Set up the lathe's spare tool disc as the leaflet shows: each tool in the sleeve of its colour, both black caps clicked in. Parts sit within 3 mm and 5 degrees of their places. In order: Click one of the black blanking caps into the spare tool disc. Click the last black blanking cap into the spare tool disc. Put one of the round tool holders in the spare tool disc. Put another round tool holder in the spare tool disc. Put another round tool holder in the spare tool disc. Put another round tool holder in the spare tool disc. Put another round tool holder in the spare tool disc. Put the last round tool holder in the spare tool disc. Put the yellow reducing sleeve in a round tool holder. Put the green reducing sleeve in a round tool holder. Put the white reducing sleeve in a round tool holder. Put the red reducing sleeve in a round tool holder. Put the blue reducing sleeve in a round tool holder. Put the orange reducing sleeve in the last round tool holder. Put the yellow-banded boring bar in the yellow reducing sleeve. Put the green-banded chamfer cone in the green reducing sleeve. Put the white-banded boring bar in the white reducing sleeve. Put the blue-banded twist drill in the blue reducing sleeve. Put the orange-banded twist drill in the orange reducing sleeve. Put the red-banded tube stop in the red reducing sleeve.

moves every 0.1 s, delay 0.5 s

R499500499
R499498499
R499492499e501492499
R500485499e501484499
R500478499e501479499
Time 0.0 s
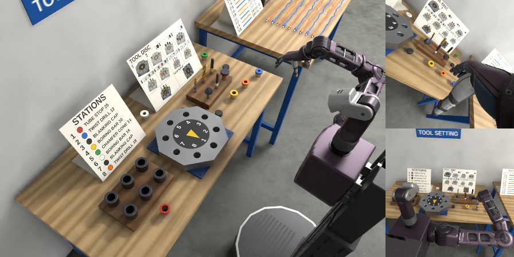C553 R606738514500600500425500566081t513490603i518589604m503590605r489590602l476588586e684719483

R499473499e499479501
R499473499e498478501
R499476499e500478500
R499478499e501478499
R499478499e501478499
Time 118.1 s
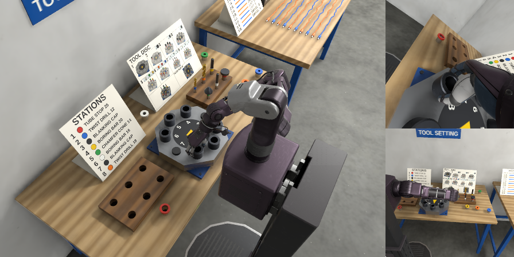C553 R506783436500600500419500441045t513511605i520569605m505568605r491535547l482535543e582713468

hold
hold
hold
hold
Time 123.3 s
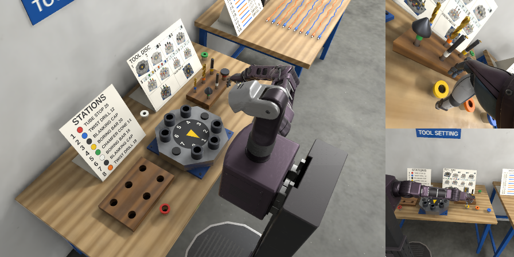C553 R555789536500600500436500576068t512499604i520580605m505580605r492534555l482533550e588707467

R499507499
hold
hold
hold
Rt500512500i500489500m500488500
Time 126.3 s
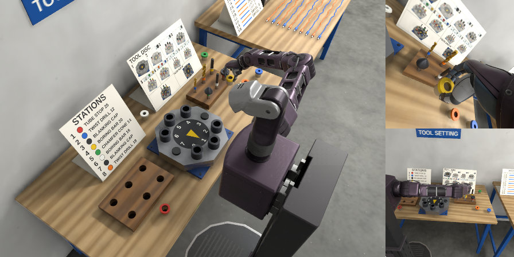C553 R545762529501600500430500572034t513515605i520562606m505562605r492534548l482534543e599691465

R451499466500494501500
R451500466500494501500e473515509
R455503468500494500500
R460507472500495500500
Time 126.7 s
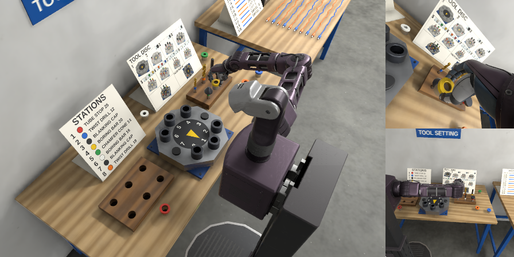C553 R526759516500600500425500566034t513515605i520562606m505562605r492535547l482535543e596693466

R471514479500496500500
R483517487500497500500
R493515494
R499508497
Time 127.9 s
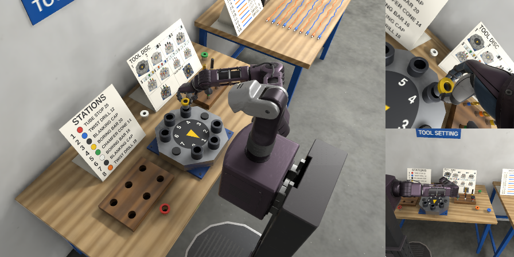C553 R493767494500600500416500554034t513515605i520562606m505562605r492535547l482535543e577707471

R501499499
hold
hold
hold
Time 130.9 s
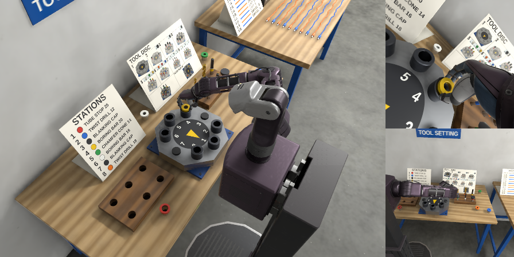C553 R493777494499600501416499554034t512515604i520562606m504561605r491536547l482535543e575711470

hold
R501500498t501516497i499492499m500492498
R501499498t500502500i500499500m500499500
R501496498t500498500i500502500m500502500
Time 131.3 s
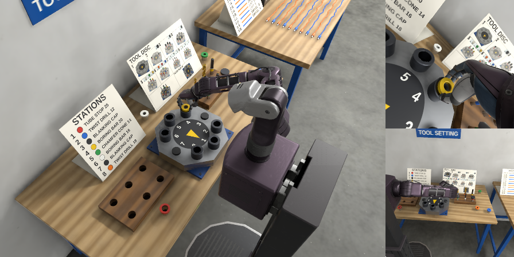C553 R493777494499600500416499554034t512515604i520562606m504561605r491536547l482535543e575711470

R500491499t500496500i500504500m500504500
R503485500500501500500t500492499i500509499m500508499r500500501l500500501
R508483503500503500500t500488500i500514499m500513500r500499503l500498502
R517485507500507500500t500491500i500510499m501510500r501497504l501498505
R529491513500512500500t500496500m501505500r500499504l500499503
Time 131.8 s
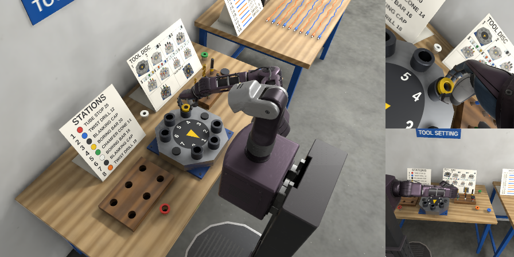C553 R493777494500600500416500554036t512514605i520563606m504563605r491536547l482535543e576711470

R540496518500515500500i499500500
R547498522500517500500r500500502l500500501
R550499523500518500500
R551500523500519499500r500500502l501500501
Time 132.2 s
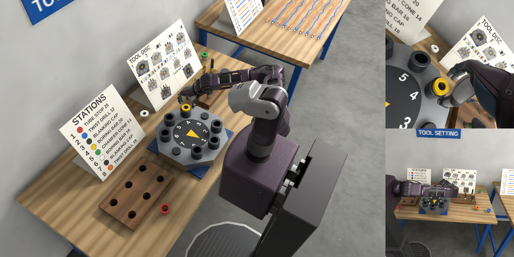C553 R495772495500600500418500557057t512504604i521574605m504573605r491535549l481534544e578708471

R551500524500519499500r500500502l501500501
R551499524500519500500l500500501
R552499525500519500500r500500502l500500501
R552500524500519499500l500500501
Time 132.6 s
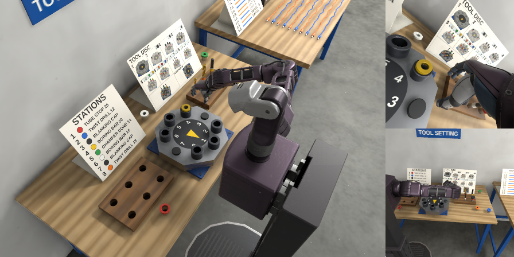C553 R512770503499600500432500573061t512503604i520576605m505576605r491534552l481534547e587702469

R552500524500519499500
R551499524501520500500
R551499524501519500500
R551499525500519499500
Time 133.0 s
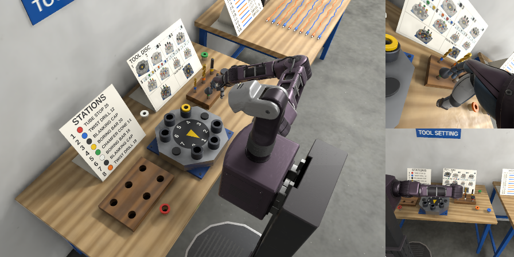C553 R534770513499600500454500589061t512503604i520576605m505576605r492534554l482533549e596694466

R552500525500519499500
R551500524500519499500
R548499522500518500500
R543499520500516500500
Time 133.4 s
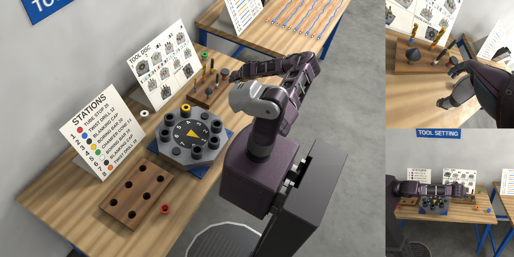C553 R555770523499600500480500598061t512503604i520576605m505576605r492534555l482533549e601688463

R534499516501513499500
R523500511501509499500
R514499506500506499500
R506499502
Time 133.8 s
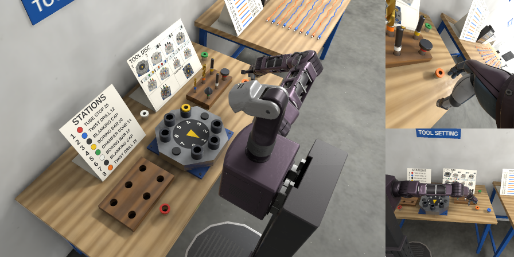C553 R576770534500600500507500600061t512503604i520576605m505576605r492534555l482533549e602686462

hold
hold
hold
hold
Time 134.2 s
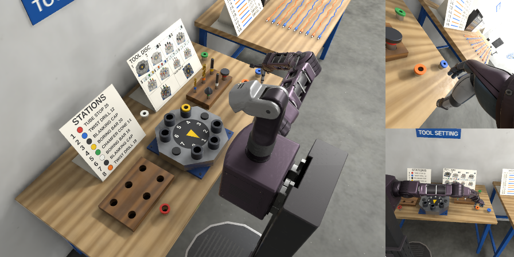C553 R590770540500600500523500597061t512503604i520576605m505576605r492534555l482533549e601688463

R498500499
hold
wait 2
B500499501
B500494505
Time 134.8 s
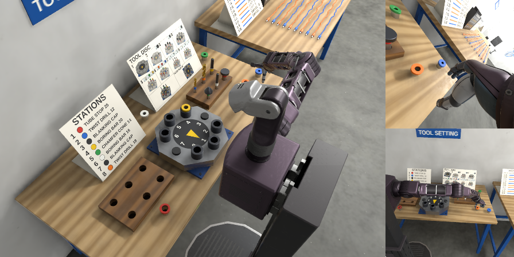C553 R591770540500600500525500597061t512503604i520576605m505576605r492534555l482533549e601689463

B501486512
B501477519
B502470526
B503463532
B503458536
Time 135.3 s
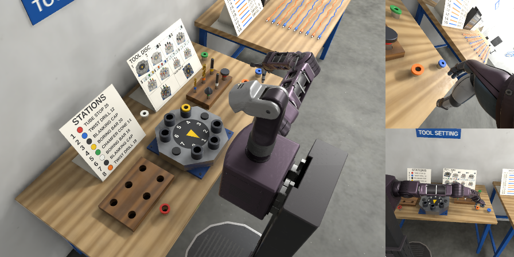C553 R590770541500600500525500597061t512503604i520576605m505576605r492534555l482533549e601689463

B503453541
B504448545
B505445548
B505444548
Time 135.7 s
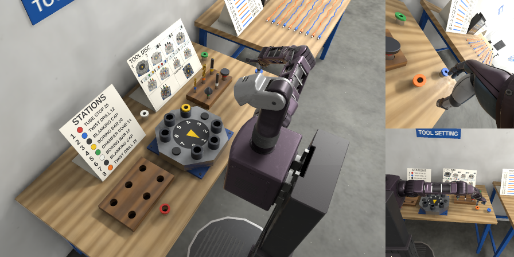C553 R584770552500600500519500598061t512503604i520576605m505576605r492534555l482533549e599689473

B505443549
B505442549
B505444548
B505447546
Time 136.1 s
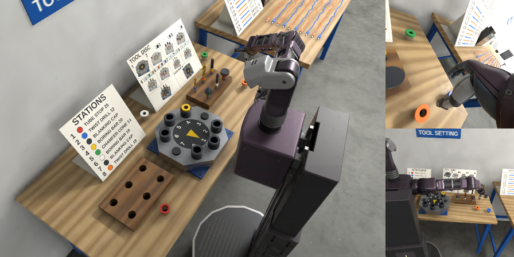C553 R568770572500600500506500600061t512503604i520576605m505576605r492534555l482533549e594689495

B504451543
B503456538
B503462532
B502468528
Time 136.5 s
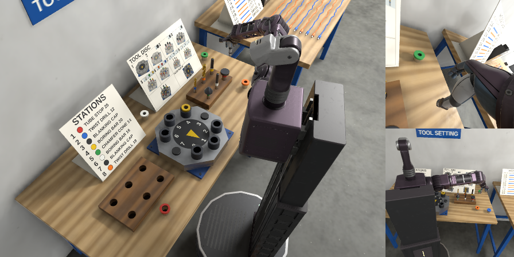C553 R548770594500600500492500600061t512503604i520576605m505576605r492534555l482533549e584689521

B502476521
B501484514
B500491507
hold
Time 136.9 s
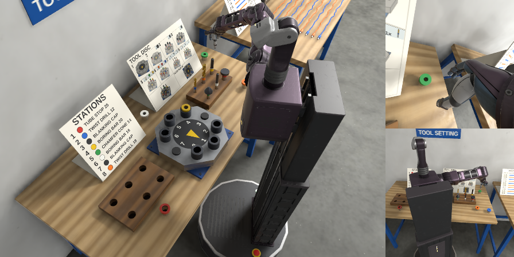C553 R528770609500600500480500598061t512503604i520576605m505576605r492534555l482533549e572689542

hold
hold
hold
hold
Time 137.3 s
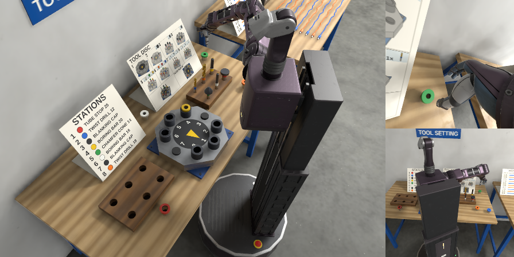C553 R518770616500600500475500597061t512503604i520576605m505576605r492534555l482533549e565689553

R500505498
R501511496
R502520494
R502527494500501500500
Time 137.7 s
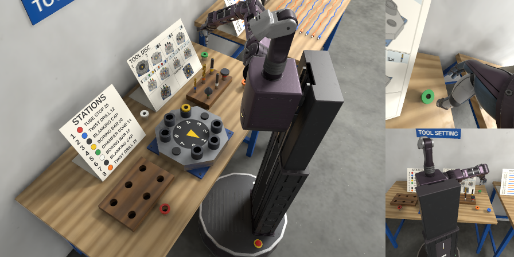C553 R518770616500600500475500597061t512503604i520576605m505576605r492534555l482533549e565689553

R502531494
R501530496
R500525497
R501518498
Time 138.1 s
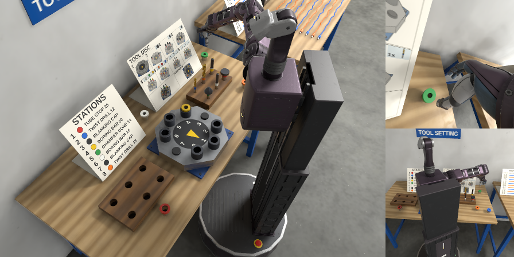C553 R518773615500600500475500597061t512503604i520576605m505576605r492534555l482533549e564690553

R501510498
R500504498
hold
hold
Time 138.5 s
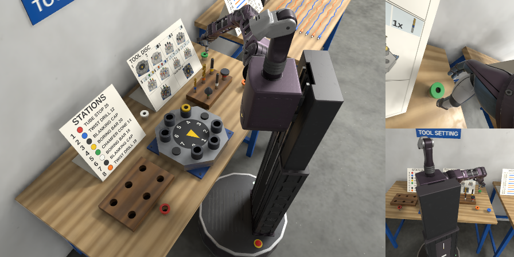C553 R519786614500600499475501597061t512503604i520576605m505576605r492534555l482533549e561697553

R499505499
R499511499
R499514499501500500500
R500511499
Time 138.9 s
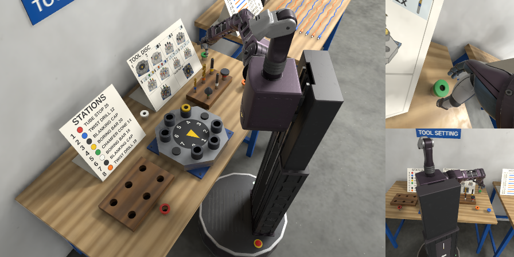C553 R519790614500600499475501597061t512503604i520576605m505576605r492534555l482533549e559701552

R500506498
R501502498
hold
hold
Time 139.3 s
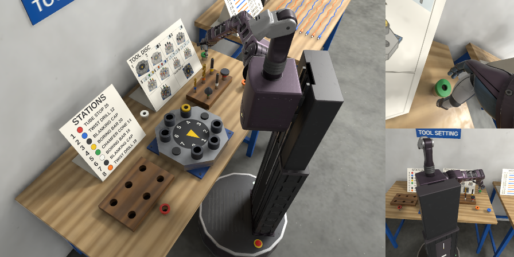C553 R519793614500600500475501597061t512503604i520576605m505576605r492534555l482533549e558704552

hold
Rt500513500i500487500m500488500l501499501
hold
Rt500512500i500488500m500488500
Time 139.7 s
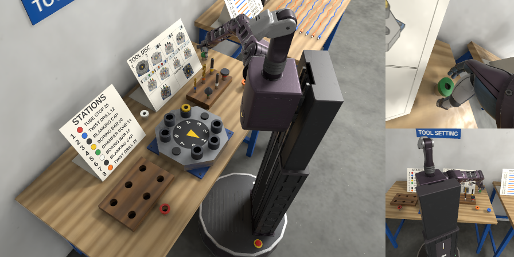C553 R519795614500600500475500597061t512503604i520576605m505576605r492534555l482533549e557707551

Rt500510500i500488500m500488500
Rt501503500i500499500m500499500
Rt502513498i499495499m500496498r500500498l500500498
Rt503524493i499491497m500492496
Rt502526493i499488497m499490496r500500497
R500494498t502527492i499484496m499486496l501500498
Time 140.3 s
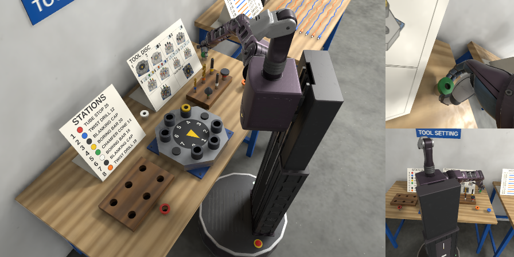C553 R519795614500600500476500597038t512513604i520564605m505564605r492534556l482533550e557707551

R500486498r500500498
R500474499r500500498l501500498
R500462498m500487496r500500498l500500498
R500453496500498500500
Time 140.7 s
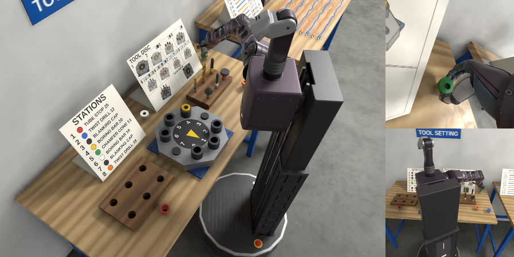C553 R519795614500600500476500597035t513515604i520563605m505563605r492534554l482533549e557707551

R499446493500493500500r500500498l500500498
R496448485499488500500
R491455472499485500500
R487465460500483500500r500501498l500501499
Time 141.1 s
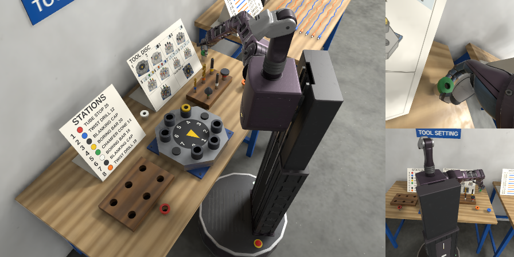C553 R519791614500600500476500597034t512516604i520562605m505562605r492534552l483533547e559703552

R484474450500482500500e519474494
R482484444499481500500
R481491442499481500500
R481496442499481500500
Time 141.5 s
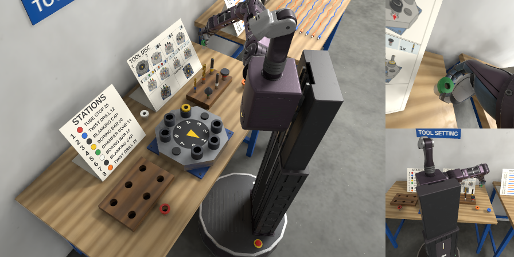C553 R518771612500600500467500594034t512516604i521562605m505562605r492534550l482533545e566686553

R481499442499482500500
R481499442499482501500
R481499442499481500500
R481500442499481500500
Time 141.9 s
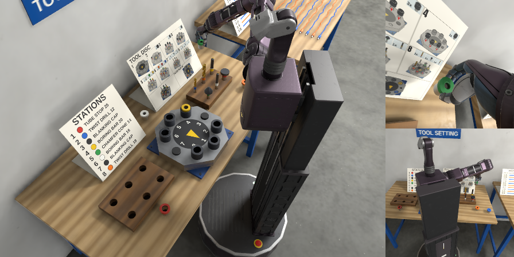C553 R512760593501600501445499584034t512516604i521562605m505562605r492535548l482534544e573675551

R482500443499481500500
R481500442499481500500
R481499443500482500500
R481499443500482500500
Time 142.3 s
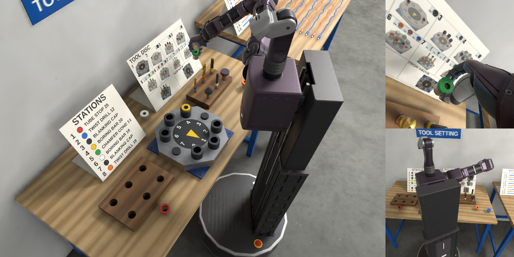C553 R504759571500600501426500567034t512516604i521562605m505562605r492535548l482534544e575674550

R481499443499482500500
R482500442499481500500
R482499443500481500500
R481499443500482500500
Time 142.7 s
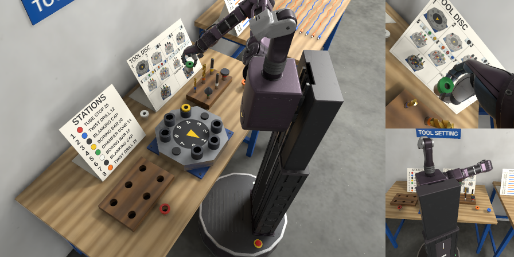C553 R497759547500600500411500545034t512516604i521562605m505562605r492535548l482534544e572678552

R481499443499482501500
R482499444499482501500
R482499443500482500500e461534487
R483503447500483500500e461530484
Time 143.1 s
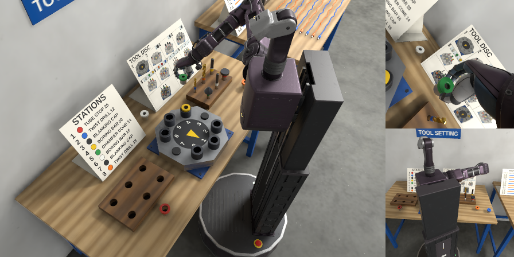C553 R489759524501600500402500520034t512516604i521562605m505562605r492535548l482534544e564688553

R485508453500484500500
R490513465500487500500
R495516479500491500500
R498515491499495501500
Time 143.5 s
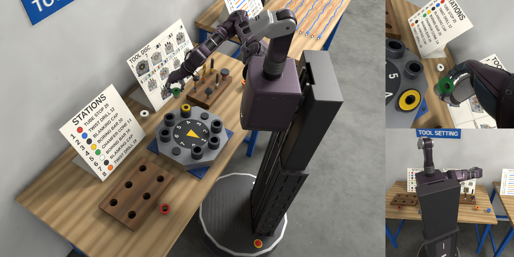C553 R481759501500600500400500494034t512516604i521562605m505562605r492535548l482534544e550704551

R500509497
hold
hold
hold
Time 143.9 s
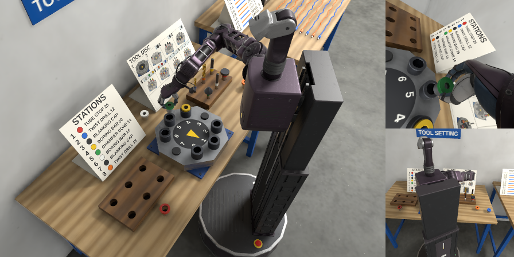C553 R475763483501600500404501472034t512516604i521562605m505562605r492535548l482534544e536716544

hold
R501499500501500500500
hold
R501499500
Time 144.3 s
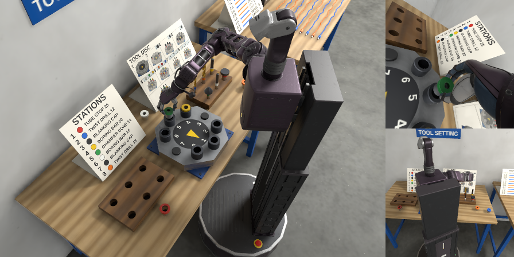C553 R474767480500600499405500468034t512516604i521562605m505562605r492535548l482534544e535718543

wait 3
R501499500
R501501501
R501503501
R501505500
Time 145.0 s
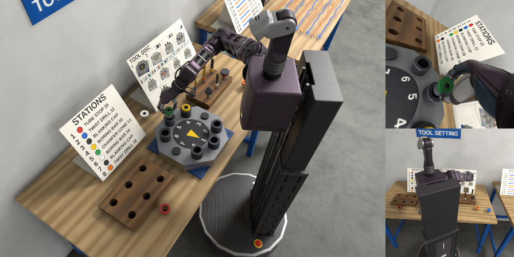C553 R474767481500600500405500468034t512516604i521562605m505562605r492535548l482534544e535718543

R501505500
R501505499
R501505499
R500505498t503527492i497484496m501488496r499501499l500501499
R500505499
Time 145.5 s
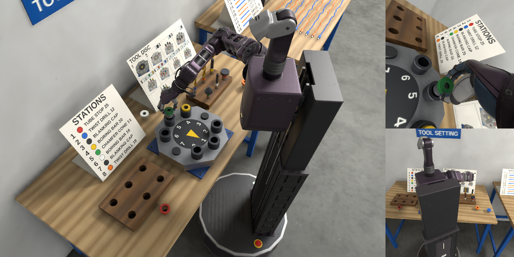C553 R474768482500600500405500468034t512516604i521562605m505562605r492535548l482534544e536718544

R501505499
R501505499
R501505499
R501505499
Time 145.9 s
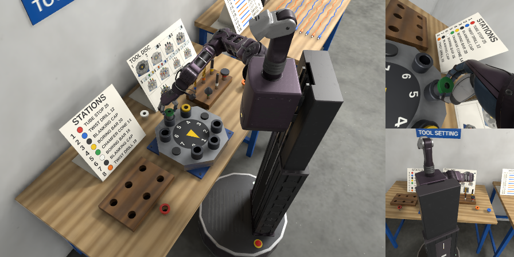C553 R474771482500600500405500468034t512516604i521562605m505562605r492535548l482534544e537719543

R501505499
R501505499
R501505499
R501505499
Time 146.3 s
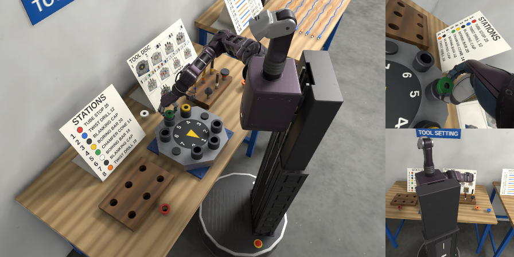C553 R474773482500600500405500468034t513515604i519562605m506562605r491535547l482535543e537720543

R501505499
R501505499
R501506499
R501507499500500499500
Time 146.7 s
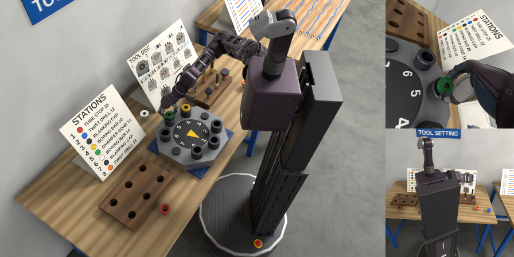C553 R474776482500600500405500468034t513516604i519562605m506562605r491535547l482535543e537721542

R500499499500500499500
hold
R500499499
hold
